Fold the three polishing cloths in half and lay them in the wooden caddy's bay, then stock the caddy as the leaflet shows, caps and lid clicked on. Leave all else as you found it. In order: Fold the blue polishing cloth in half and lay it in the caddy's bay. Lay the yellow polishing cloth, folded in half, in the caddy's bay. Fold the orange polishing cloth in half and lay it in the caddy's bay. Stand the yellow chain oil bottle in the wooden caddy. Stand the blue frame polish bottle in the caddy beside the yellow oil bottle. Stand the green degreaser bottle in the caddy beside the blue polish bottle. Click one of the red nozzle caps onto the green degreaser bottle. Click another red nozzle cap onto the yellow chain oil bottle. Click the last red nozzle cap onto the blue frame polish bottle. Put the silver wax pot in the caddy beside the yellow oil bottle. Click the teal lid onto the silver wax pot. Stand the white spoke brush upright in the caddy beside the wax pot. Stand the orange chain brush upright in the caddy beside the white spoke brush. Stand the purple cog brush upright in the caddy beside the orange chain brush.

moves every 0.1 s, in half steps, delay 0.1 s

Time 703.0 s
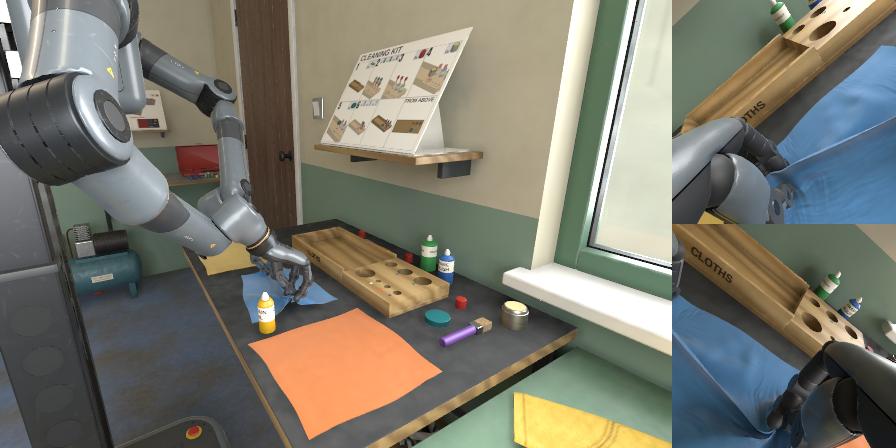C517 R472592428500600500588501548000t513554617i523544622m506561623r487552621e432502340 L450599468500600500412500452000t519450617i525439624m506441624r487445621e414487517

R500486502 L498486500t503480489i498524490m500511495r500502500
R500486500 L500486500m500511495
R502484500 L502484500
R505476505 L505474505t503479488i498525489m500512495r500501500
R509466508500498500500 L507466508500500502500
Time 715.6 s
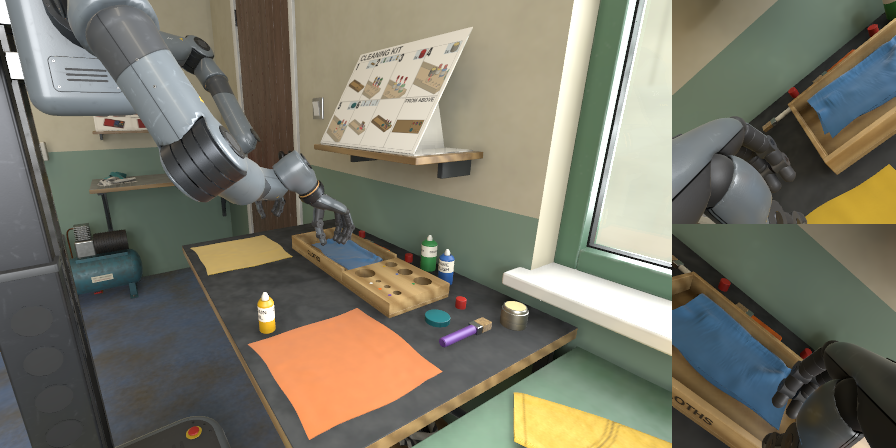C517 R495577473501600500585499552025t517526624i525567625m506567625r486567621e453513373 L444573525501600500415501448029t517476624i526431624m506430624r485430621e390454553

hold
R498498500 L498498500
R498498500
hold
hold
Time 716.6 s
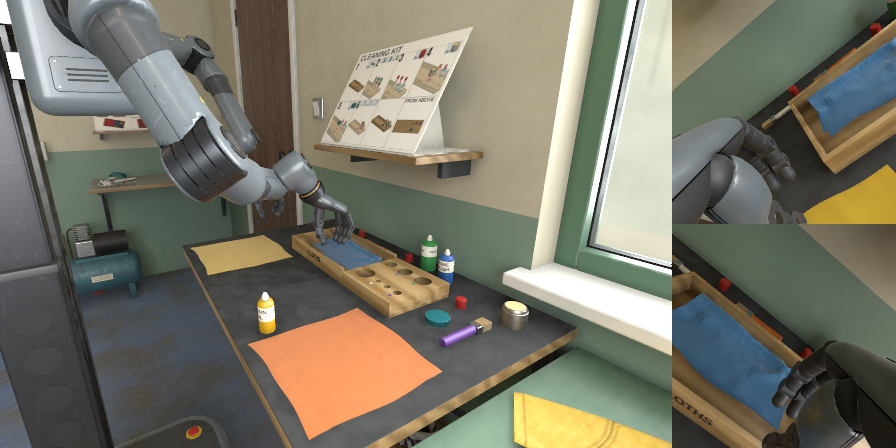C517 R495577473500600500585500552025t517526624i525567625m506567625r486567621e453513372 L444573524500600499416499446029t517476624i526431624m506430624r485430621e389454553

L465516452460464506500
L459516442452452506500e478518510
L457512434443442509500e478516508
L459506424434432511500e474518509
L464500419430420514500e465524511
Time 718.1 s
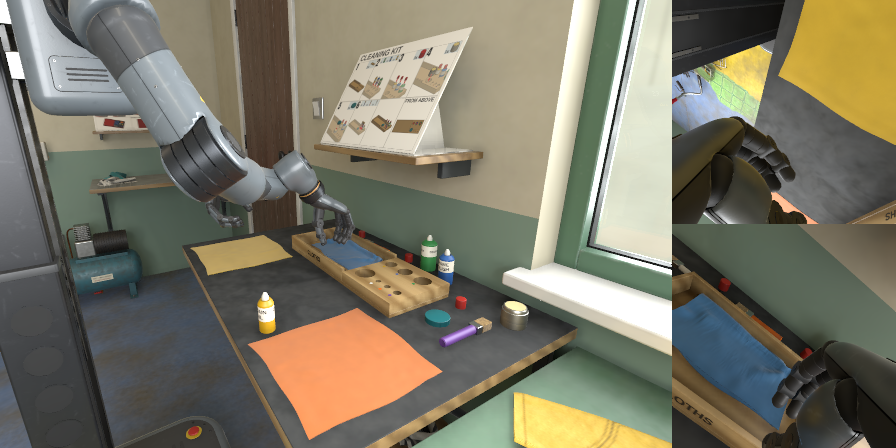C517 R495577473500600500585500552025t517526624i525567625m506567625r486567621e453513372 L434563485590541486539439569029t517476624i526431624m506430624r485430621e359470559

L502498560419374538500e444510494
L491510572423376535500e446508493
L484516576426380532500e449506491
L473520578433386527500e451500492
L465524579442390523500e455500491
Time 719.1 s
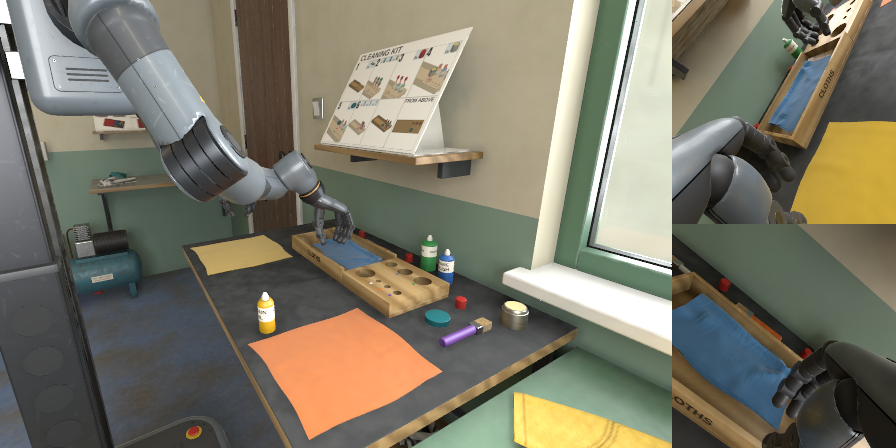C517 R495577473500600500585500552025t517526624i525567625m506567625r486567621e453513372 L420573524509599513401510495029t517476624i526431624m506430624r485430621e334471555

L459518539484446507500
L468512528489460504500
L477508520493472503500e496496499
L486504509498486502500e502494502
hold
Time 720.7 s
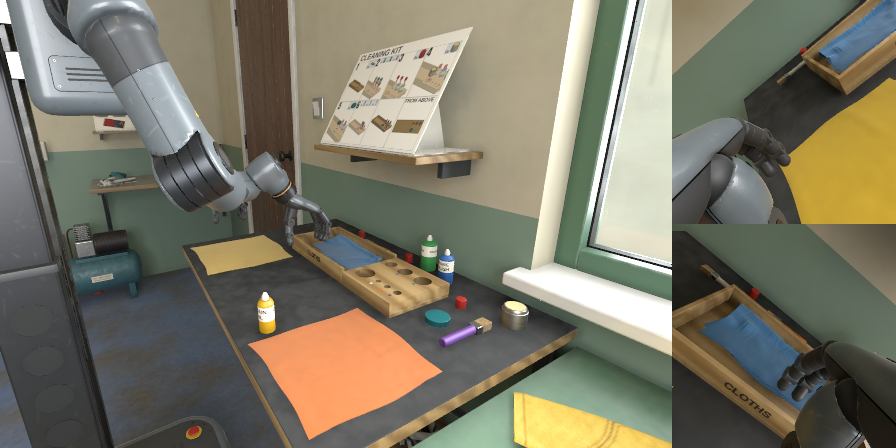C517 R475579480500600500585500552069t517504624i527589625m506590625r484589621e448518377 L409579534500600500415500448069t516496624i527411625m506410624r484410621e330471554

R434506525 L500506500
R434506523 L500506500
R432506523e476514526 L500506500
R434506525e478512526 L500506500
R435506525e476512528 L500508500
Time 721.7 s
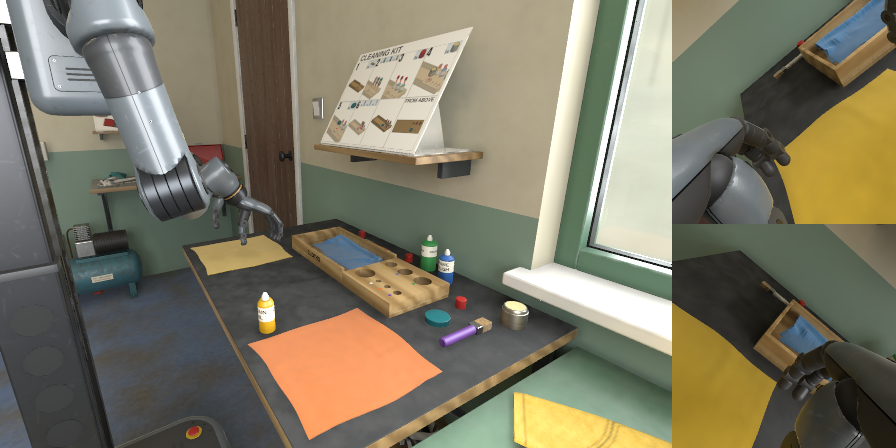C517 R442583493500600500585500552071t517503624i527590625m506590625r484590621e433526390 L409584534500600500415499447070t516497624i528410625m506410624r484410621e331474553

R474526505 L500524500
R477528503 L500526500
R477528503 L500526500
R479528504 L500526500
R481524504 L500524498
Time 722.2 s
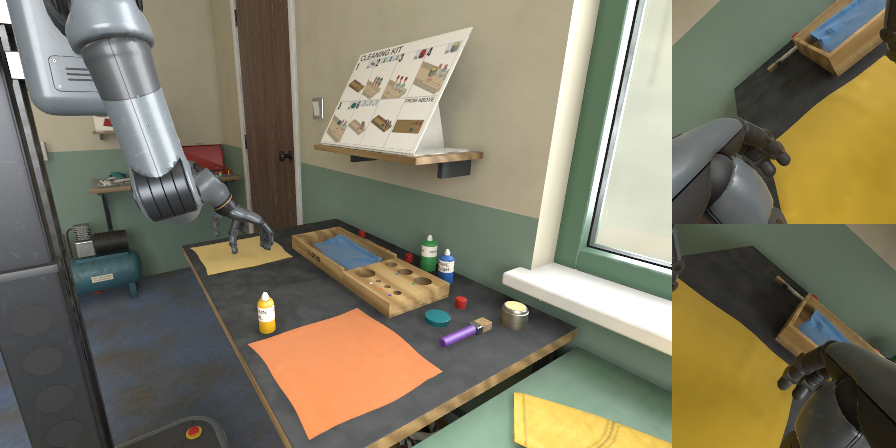C517 R435591494500600500585500552071t517503624i527590625m506590625r484590621e429527393 L409591534499600500415499447070t516497624i528410625m506410624r484410621e333480552

R489514502
L500504500
L500500500
hold
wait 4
R502510498 L500508500
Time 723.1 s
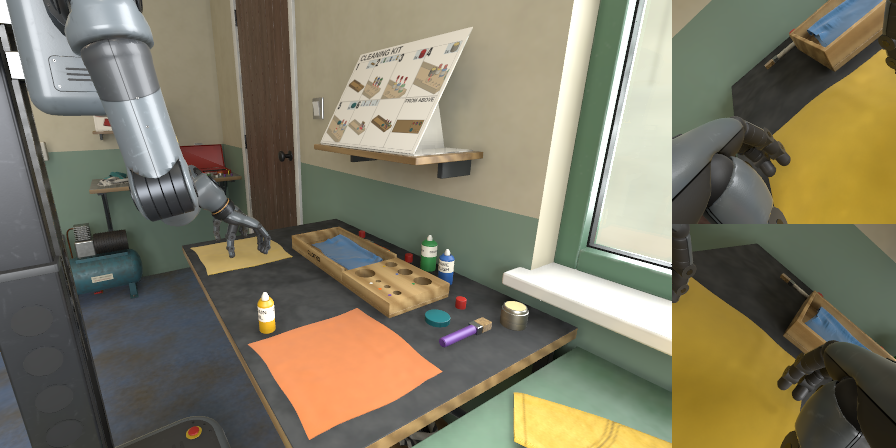C517 R433593494500600500585500552071t517503624i527590625m506590625r484590621e427527394 L409594534500600500415500447070t516497624i528410625m506410624r484410621e333482551

R502520500500502500500e505500507 L500516500500502500500
R500522502 L500520500
R502518500 L502518502
R500510500 L502510500
hold
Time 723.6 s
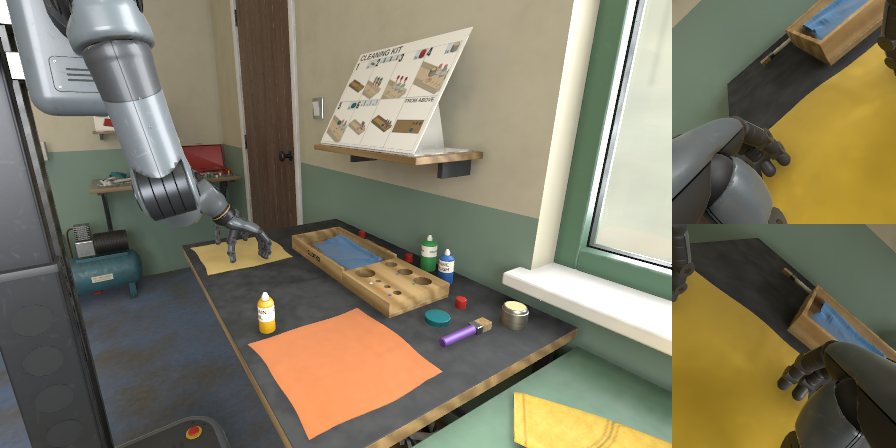C517 R433598495500600500586500552071t517503624i527590625m506590625r484590621e428527395 L409597534500600500415499448070t516497624i528410625m506410624r484410621e334485550

hold
R500500498
hold
R500504500 L500502500
R500506500 L500506500
R500506500 L500506500
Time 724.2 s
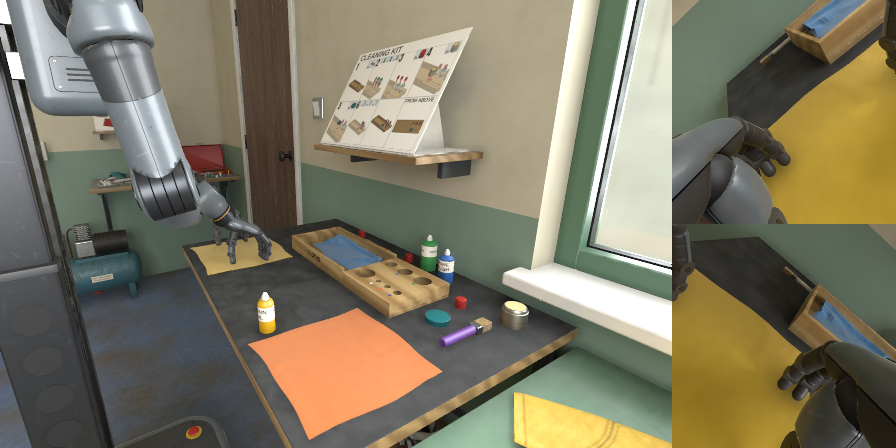C517 R433598494500600500586500552071t517503624i527590625m506590625r484590621e428527396 L409598534500600500415500448070t516497624i528410625m506410624r484410621e334485550

R500506500 L500506500
R500506500 L500506500
R500508500 L498506500
L498508500500500500500m500499501
hold
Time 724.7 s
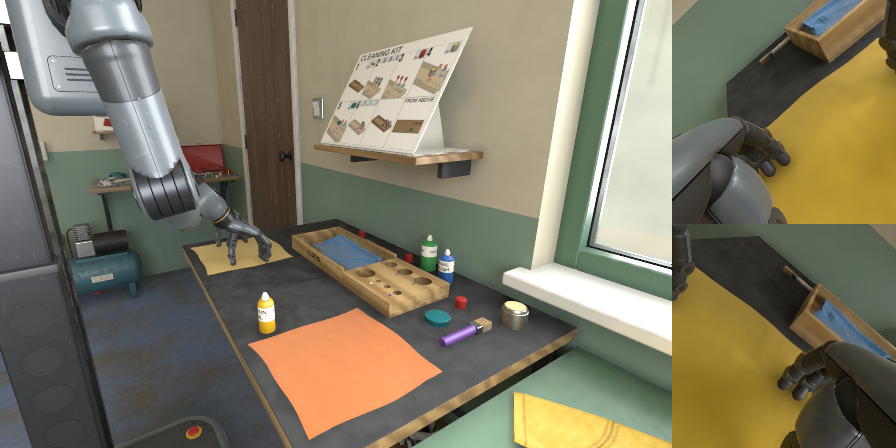C517 R433599494500600500586499551071t517503624i527590625m506590624r484590621e427527396 L409599534500600500415500448070t516497624i528410625m506410624r484410621e334486550

L498506500t501500500
hold
Lm500498501
Rt500501500
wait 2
Rt500504500i500497500m500495501r500495500 Lt500495500i499505500m500505500r500504500
hold
Rt500504500i500497500m500495500r500495500 Li500505500r500504500
Rt500504500i500496500m500495500r500495500 Lt500495500i500505500m500505500r500505500
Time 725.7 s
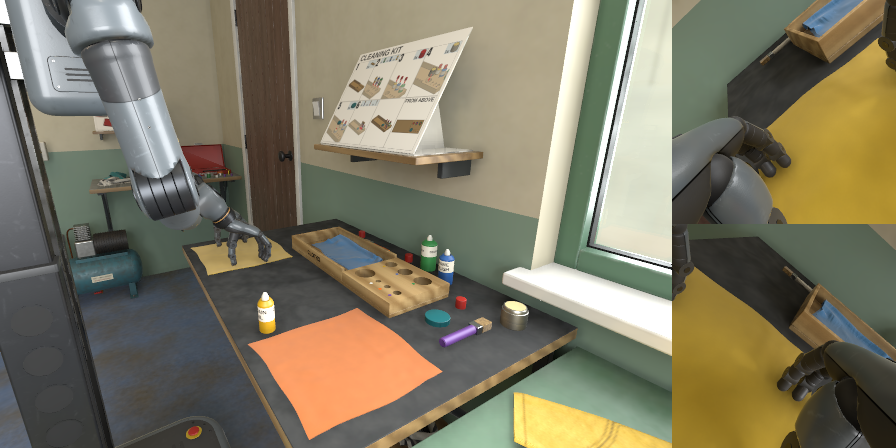C517 R434599495501600500586499551068t517505624i527588625m506589625r484587621e427527396 L409599534500600501415501448067t516496624i527414625m506411625r484413621e334486550

Rt500504500m500495500r500495500 Lt500495500i500505500r500505500
Rt500505500i500496500m500499500r500495500 Lt500494500i500505500m500501500r500505500
Rt500505500i500496500r500495500 Li500505500r500505500
Rt500505500i500496500r500495500 Lt501494500i500505500r500505500
Rt500505500i500496500m500499500r500495500 Lr500505500
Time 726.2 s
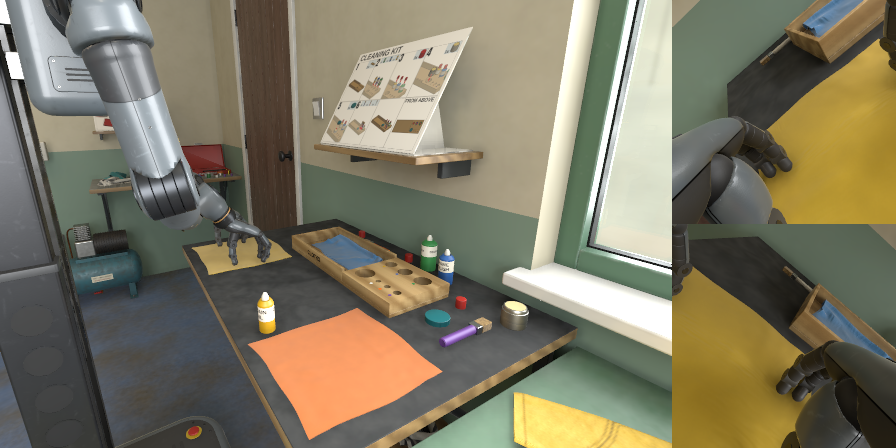C517 R434599495501600500586499551064t516507624i527584625m506589624r485579621e427527396 L410599534500600501415501448063t516494623i527418625m506411624r484420621e334486550

Rt500505500i500496500r500495500 Lt501494500i500505500r500505500
Rt500505500r500495500 Lt500494500r500505500
Rt500506500r500495500 Lt500494500r500506500
Rr500495500 Lt500494500i500501500r501506500
Ri500500499r500495500 Lr500506500
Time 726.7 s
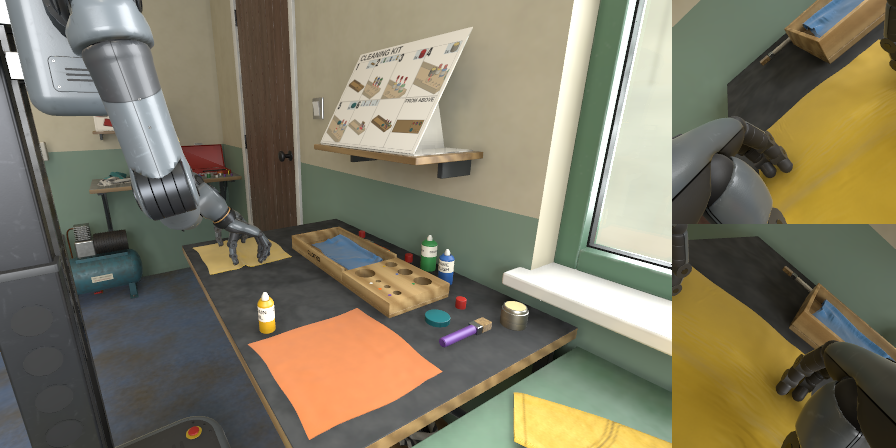C517 R434599495500600501586499551061t516509623i527583625m506589624r485572621e427527396 L410599534500600501415501448059t516491623i527419625m506411624r485428621e334486550

Rt501505500r500495500 Lt501494500r501506500
Rt501505500i500501500r500495500 Li500501500r501506500
Rt501505500m500499500r500495500 Li500501500r501506500
Rt501506500r500495500 Lt500494500i500501500m500501500r501506500
Rm500499500r500495500 Lt501492500i500504500m500502500r499490500
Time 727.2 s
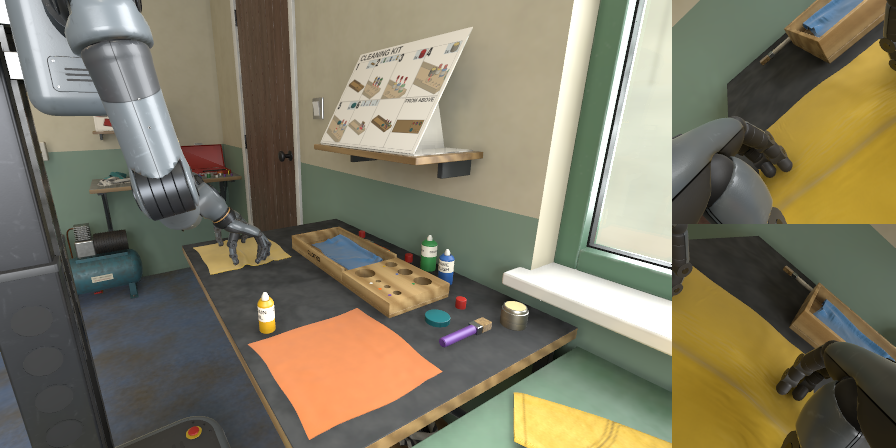C517 R433599494500600500586500551060t516511624i527583625m506590624r486564621e427527396 L409599534500600500415501448058t516490623i527418625m506411624r486438621e334486550

Rr500495500 L500506500t502476497i499513499m500507500r498481500
Rt501509500i500495500m500497501r498519500 Lt503461490i498522496m500512498
Rt502525496i499486499m500492500r498522500 Lt504459487i498525495m500515498r499494499
Rt504539489i498478496m500487499 L498506500t503472488i498522494m500515498r501506499
Rt504540486i498477495m500483498r500503499 Lt502486494i499514496m500514498r501510500
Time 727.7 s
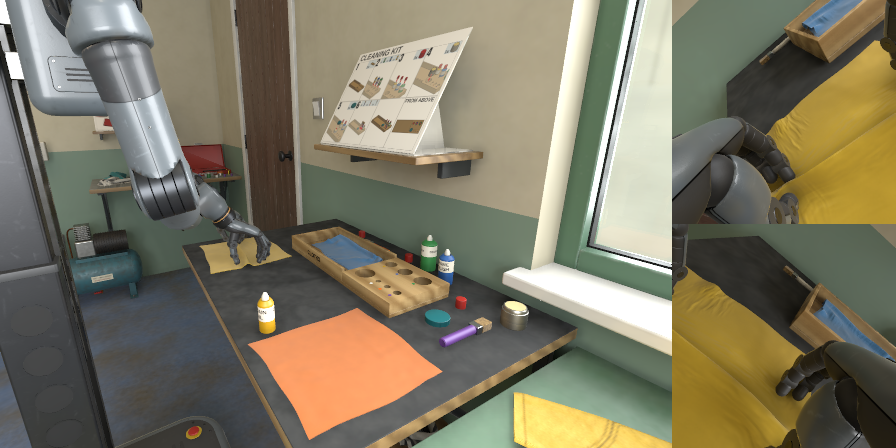C517 R433599495500600500586500551049t517518623i526578625m506590624r485574622e427527396 L410599534500600500415500448008t519455616i525438622m506421623r485422621e334487550

Rt503526489i499482495m500481498r501493500 L496506499t502487495i499516495m500512498r501510500
Rt501512496i499488497m500484498r501490500 Lt502486494i499517494m500508499r501507500
R498506498t501509497i499487496m500488498r501490500 Lt502484492i498519493m500506499r501506500
Rt502511496i499485495m500491499r501492500 L498506500t503484492i498520493r500505500
R500506500t502512494i499484494m500492499r501493500 Lt503483491i498521492m500505499
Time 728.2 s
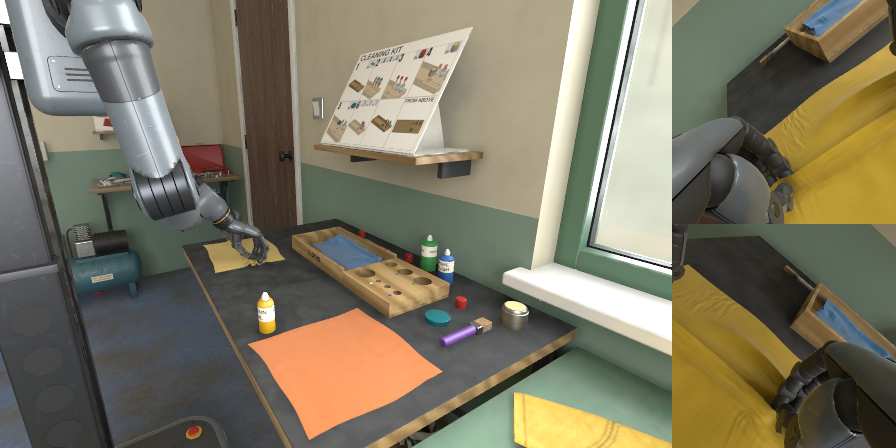C517 R433600495500600500586500552000t519553614i525561622m506569622r485570621e427527396 L410599534501600500415501448000t518451616i525438623m506436622r486435621e334487550

R500506498t503513493i499483494m500493499r501494500 Lt503482491i498522492m500506499r500503500
R499508496t503514492m500493499
Rt503515492i499483494m500492499r500497500 Lt503481490i498523491m500506498r500502500
R499508496t504516491i499483493m500492498r500497500 L500506500t503480489i498524490m500507498r500503500
Rt504516491i499482493m500491498r500497500 Lt503479489
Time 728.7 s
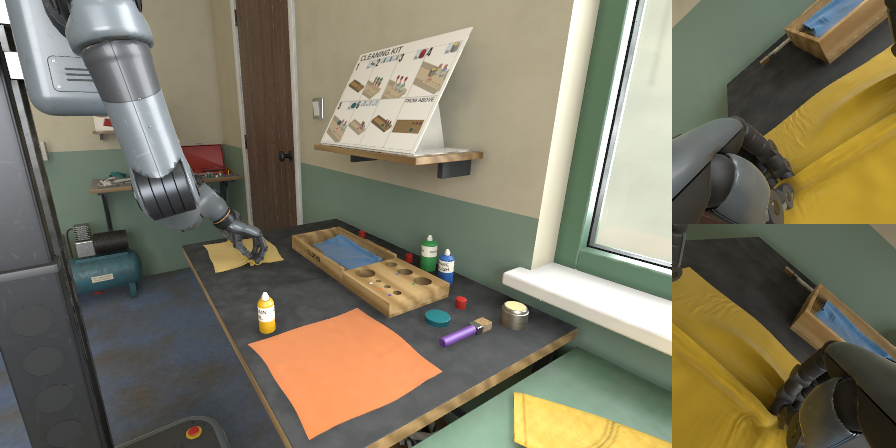C517 R434600495500600501586499552000t517554616i524558623m506565623r486561621e427527396 L410599534501600501415501448000t518451617i525438624m506438622r486440621e334486550

Rt504517490i498481492m500491497r500497500 Li498525490
Rm500491497 Lt503479488m500507497r500501500
Rt505518489m500491497r500498500 L500506500t503478487i498526489r500501500
R501508496i498480491 Lm500508497r500502500
Rm500491497 L500504500
R499508496 L498504502i498526489
Rt505519489m500491497 L498506502t504477487
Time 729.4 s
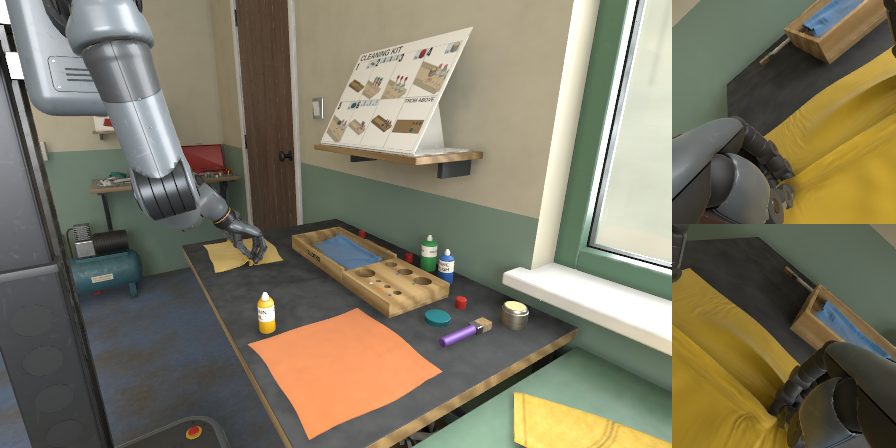C517 R434599495500600501586499552000t517554616i524557623m506563623r487557621e427527396 L410599534500600500415500448000t518451618i525438625m506439623r487444621e334486550

Rr500499500 Li498527489
Ri498480491 Lr500501500
Rt505519488m500490496 Li498527488m500508496
Ri498479490r500499500 Lt504476486i498528488
R499504496 L498502502
R499498496 L498496502
R501490496 L497490504m500509496r500501500
R500484498498500500500 L499486504
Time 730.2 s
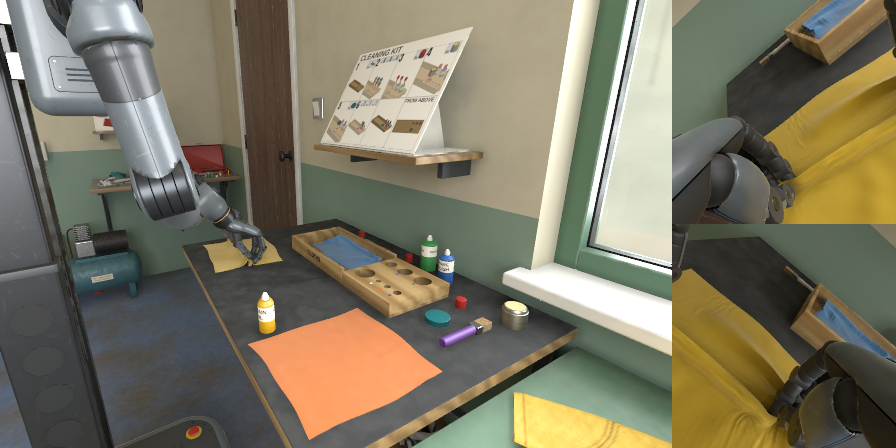C517 R433599495500600500586500552000t516554617i524557624m506562623r487556621e427527396 L410598534500600500414500448000t518450619i525438626m506440623r487445621e334486550

R500484498t505520488 L500482502t504475485
R502482498 L500482502i498529487
R505476497 L504478503
R511466498 L510466502m500509496
R513460497m500490496r500499500 L512458500
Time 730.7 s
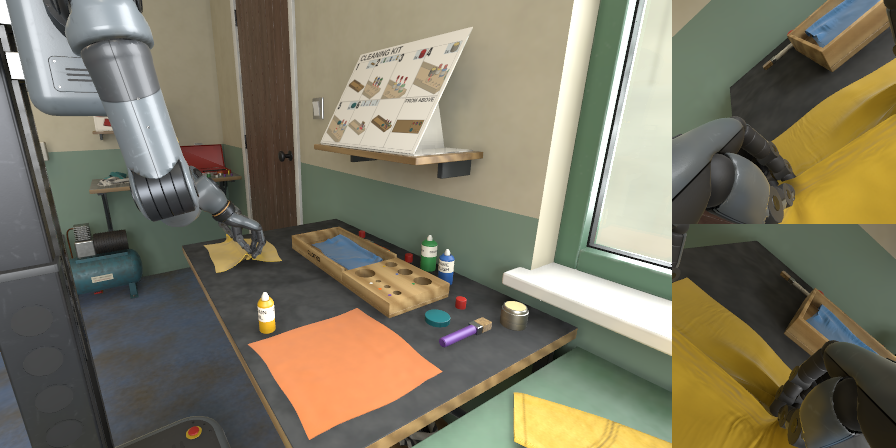C517 R433595494500600500586500552000t516554617i524557624m506562623r487556621e427527394 L409594533500600500414500448000t518450619i525438626m506440623r487446621e333483551

R513460495 L514458501r500501500
R515458495e514496493 L514456501500500500500e504470511
R515456497i498478490e515496495 L512456500
R515456499 L512456500
R515458497t506520487 L514456501
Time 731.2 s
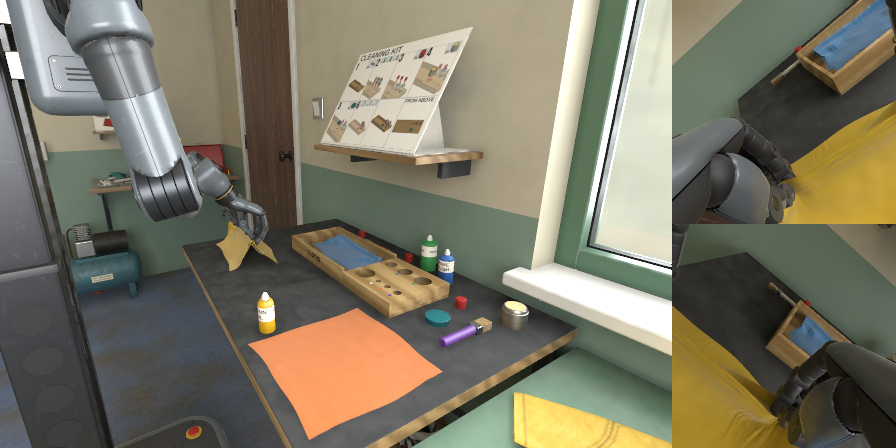C517 R437582494500600500586500552000t516554617i524557624m506562623r487555621e430527392 L413582533500600500414500448000t518450619i525438626m506440623r487447621e333475554

R513458497t506521487 L514456501
R513458497 L512456500
R511468496 L508466502
R507486497m500490496 L504484503
Rr500499500
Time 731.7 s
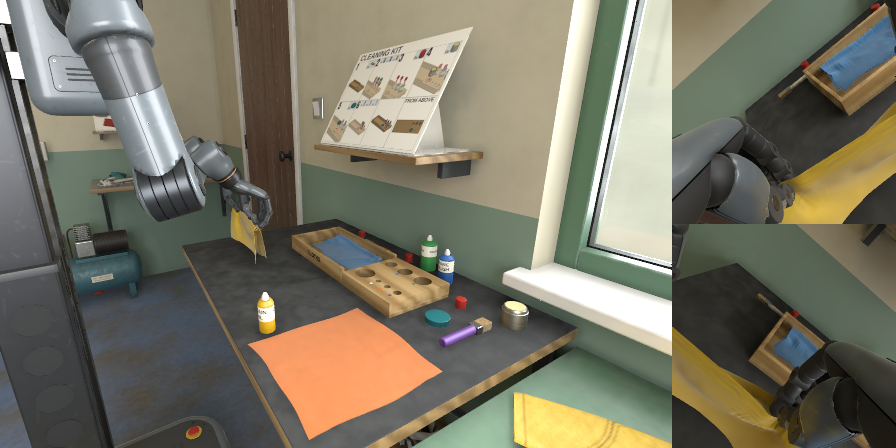C517 R440571493500600500586500552000t516554618i524557624m506562624r487555621e432526391 L416571532500600500414500448000t518450619i525438626m506440623r487447621e332469555

hold
hold
hold
hold
hold
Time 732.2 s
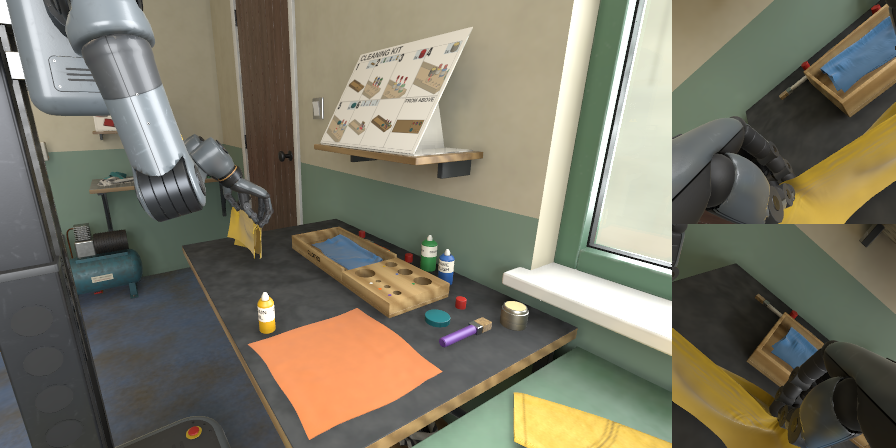C517 R440571493500600500586500552000t516554618i524557624m506562624r487554621e432526391 L417570532500600500414500448000t518450619i525438626m506440623r487447621e332469555

hold
hold
hold
hold
hold
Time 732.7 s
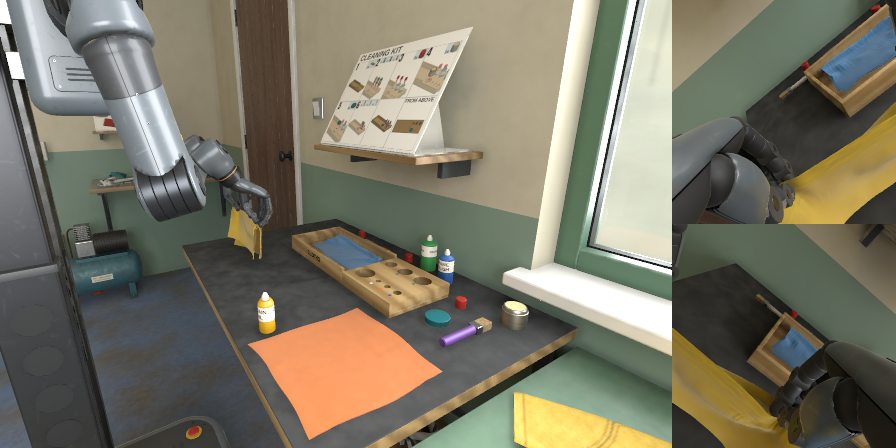C517 R440571493500600500586500552000t516554618i524557624m506562624r487554621e432526391 L417570532500600500414500448000t518450619i525438626m506440623r487447621e332469555

hold
hold
hold
hold
hold
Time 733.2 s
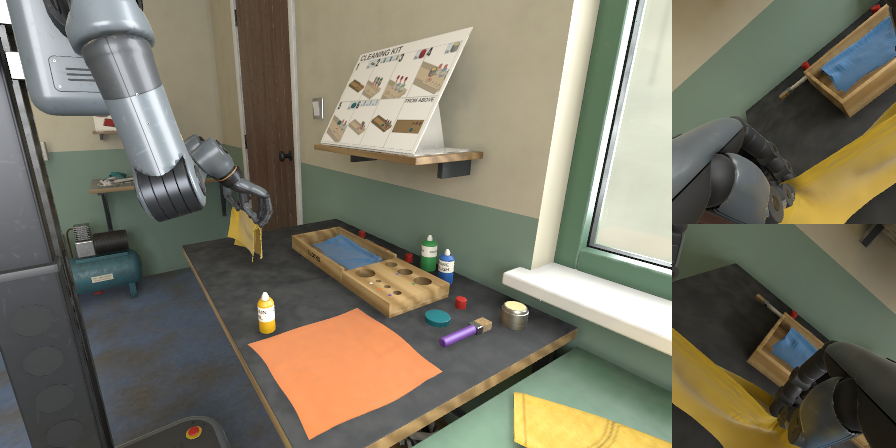C517 R440571493500600500586500552000t516554618i524557624m506562624r487554621e432526391 L417570532500600500414500448000t518450619i525438626m506440623r487447621e332469555

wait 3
R518500483 L519498488
R538500467 L539498471
R545502460e523490460 L547498463e542532505
R547500461e525488460 L545500462
R545500460e520488461 L544500464
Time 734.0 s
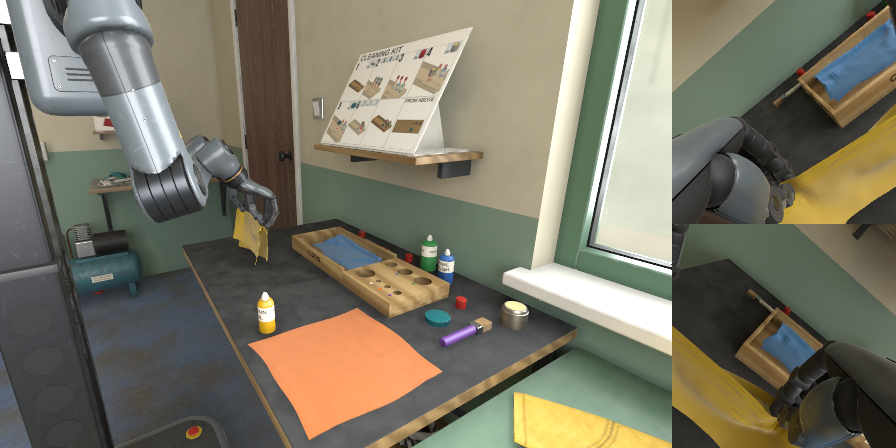C517 R446571488500600500586500552000t516554618i524557624m506562624r487554621e434525385 L423570527500600499414500448000t518450619i525438626m506440623r487447621e338474555

R543500462e516486461 L542498464
R543500462e514484460 L542498464
R543500460e514484462 L544498464
R543502460e516484462 L545498462
R545502460e516482464 L545498462
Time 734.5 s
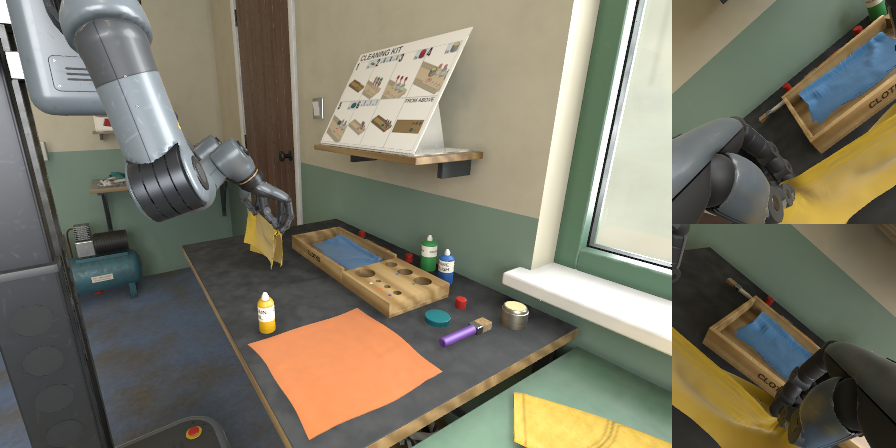C517 R458570477500600500586500552000t516554618i524557624m506562624r487554621e439521374 L435570517500600500414500448000t518450619i525438626m506440623r487447621e349483554

R545500462e514480464 L544500464
R543500462e513480466 L544498464
R542500464e513480468 L542498466500502500500
R543500468e512480472 L541500468
R542502474500502500500m500490496e512482480 L542502476
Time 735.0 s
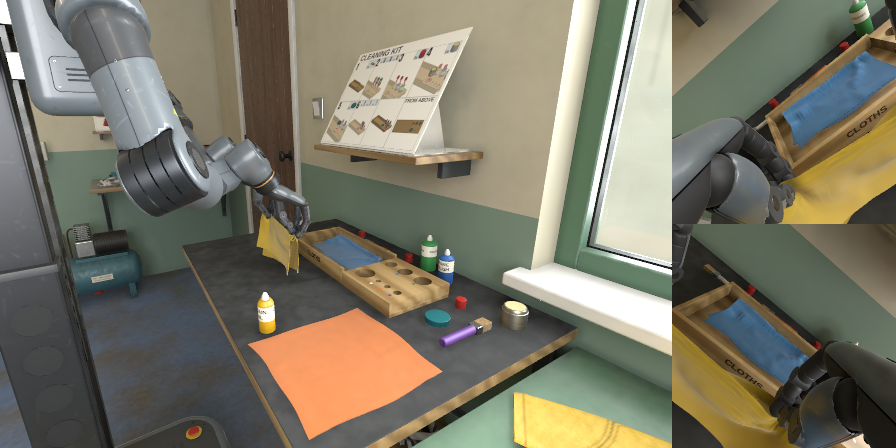C517 R470570467500600500586500552000t516554618i524557624m506561624r487554621e443516364 L447570506499600500414499449000t518450619i525438626m506440623r487447621e362491550

R539506481 L540504484
R539506492 L539504492
R537508500 L536506501
R535510507 L534510511
R532512515 L532512515
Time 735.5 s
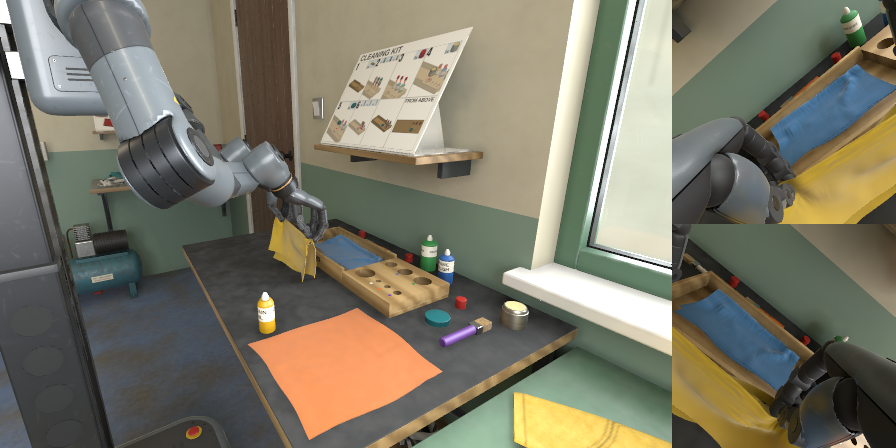C517 R481572463500600500586500551000t516554618i524556624m506561624r487554621e446513361 L458571502499600500414499449000t518450619i525438626m506440623r487447621e371495546

R531510519 L531512519
R531510519 L532510521
R531512519i498478490 L530510523
R528512520 L529512518e519498496
R527514518 L527512516e522498494
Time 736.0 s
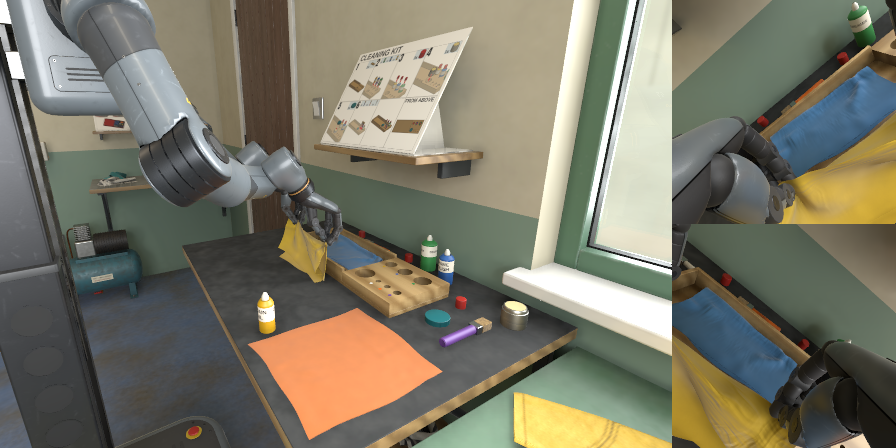C517 R490575467500600499586501551000t516554618i524556624m506561624r487554621e450514367 L466575507499600500414499449000t518450619i525438626m506440623r487447621e376496544

R525514517i498478489 L527512516e518500492
R523514515t506522486m500489495 L525512515e516502491
R523512515 L523512515
R523512515 L523514515
R523512515 L524514513
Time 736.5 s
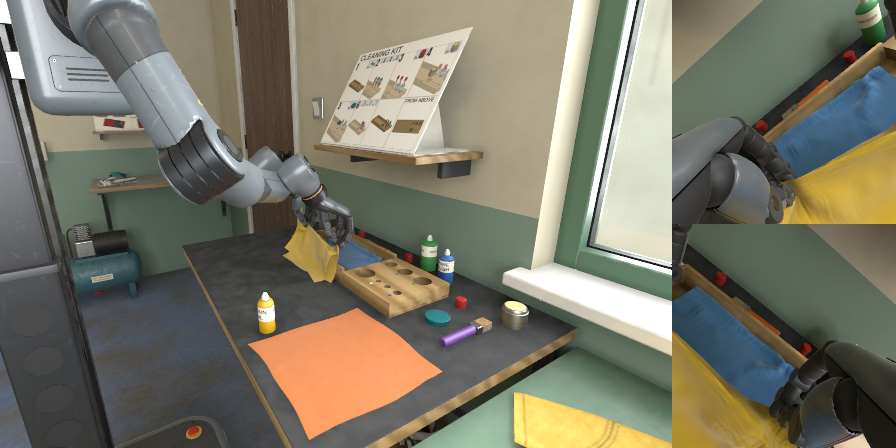C517 R497579472499600499586501551000t516554618i524555624m506561624r487554621e452514374 L474579511499600500414499449000t518450619i525438626m506440623r487447621e381496542

R521514515 L524512513
R522514513 L522512513
R522514513e514496519 L521512515
R521512515e514496521 L521512515
R522510513 L522512513
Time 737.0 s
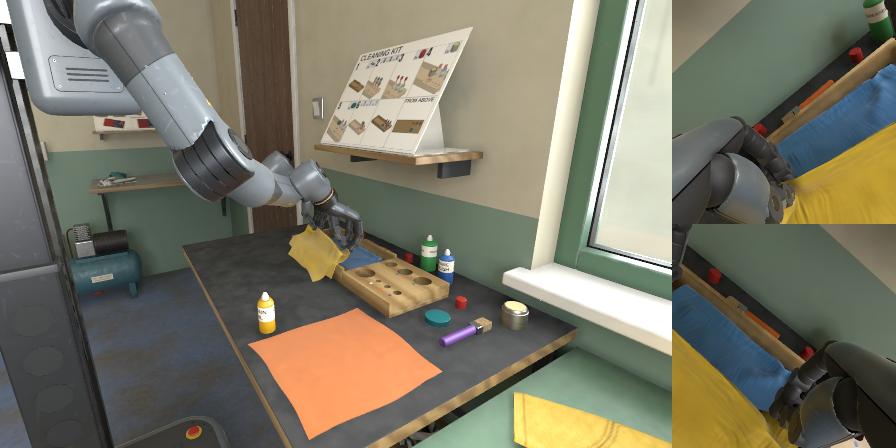C517 R503583476500600500586501551000t516554618i524555624m506561624r487554621e455514379 L480583515499600500414499449000t518450619i525438626m506440623r487447621e385497539

R520512512 L520512512
R520512512 L520510512
R520510512 L519508514
R520508512 L520508512
R520508512 L520508512
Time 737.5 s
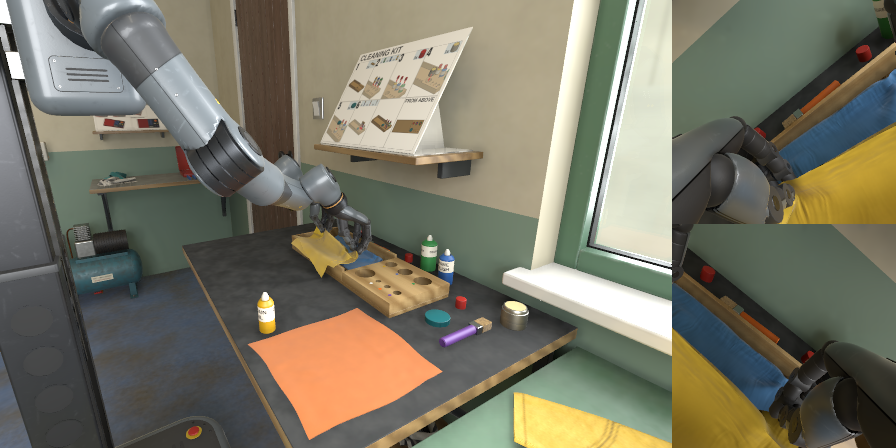C517 R509586479500600500586501551000t516554618i524555624m506561624r487554621e457514385 L486586519499600500414499449000t518450619i525438626m506440623r487447621e389498536

R518508512 L518508510
R518506510 L518506512e519496490
R516506510 L518504510
R518504512 L516504512
R516504510 L516504512
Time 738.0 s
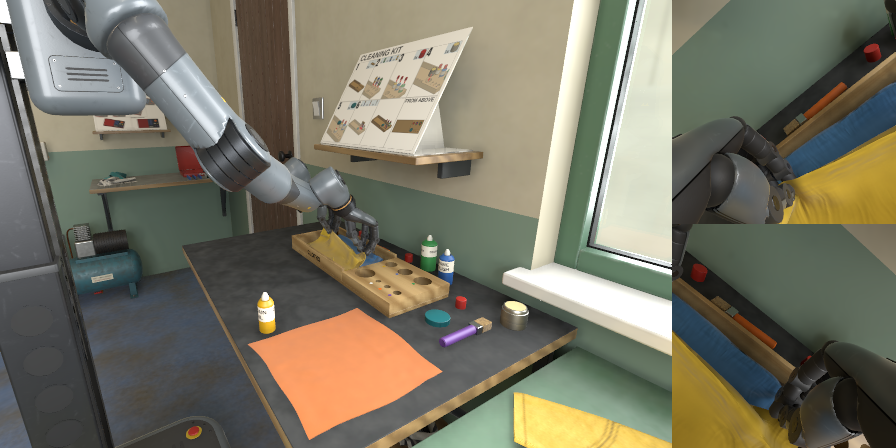C517 R515588482500600500586500551000t516554618i524555624m506561624r487554621e458513391 L492588522499600500414499449000t518450619i525438626m506440623r487447621e393498532

R516502510 L516502510
R516500512 L516500510
R514502509 L514502509
R509502506 L509502506
R504500503
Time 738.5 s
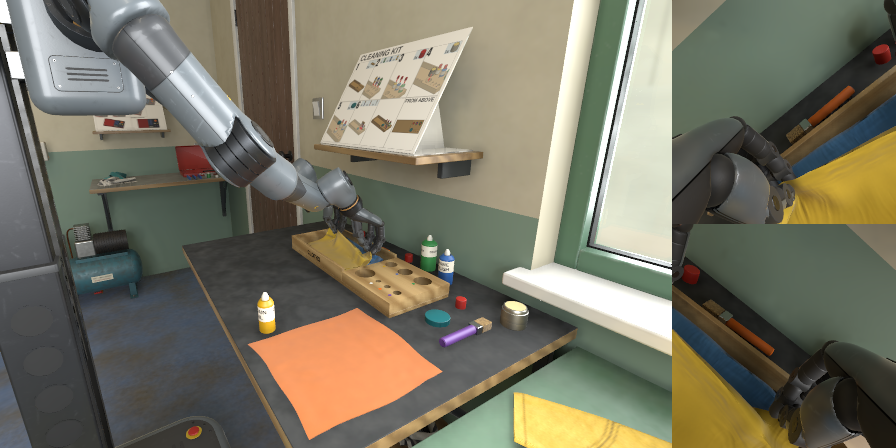C517 R519589485500600500586501551000t516554618i524555624m506561624r487554621e460513396 L496589525499600500414499449000t518450619i525438626m506440623r487447621e397498529

hold
hold
R500500500t506521487i498479490m500490496 L502500500
R502500500t504510493i499486493m500494497r500503500 L504500503t502486492i498521491m500505497r500496500
R504500503t502489503i500501499m500501500r499509500 L504500503t500507501i500505497m500497500r499491500
